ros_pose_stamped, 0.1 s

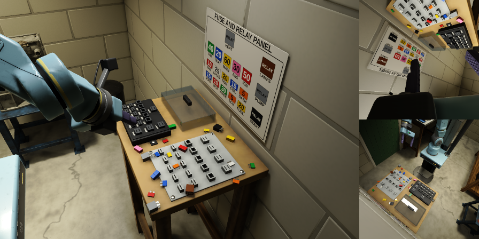R 502 -120 1148, 61 27 -75, -75 49 -44, 72. Base. Camera 425 -567 1509, 31 71 -63, 92 -40 0
pose: {position: {x: 0.5018, y: -0.1197, z: 1.1484}, orientation: {x: -0.501, y: 0.788, z: -0.055, w: 0.353}}
gripper: {position: 0.0720}
base: {forward: 0.0000, left: 0.0000, turn_left: 0.000}

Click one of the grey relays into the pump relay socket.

pose: {position: {x: 0.5044, y: -0.1315, z: 1.1488}, orientation: {x: -0.362, y: 0.848, z: -0.036, w: 0.386}}
base: {forward: 0.0001, left: 0.0000, turn_left: 0.000}
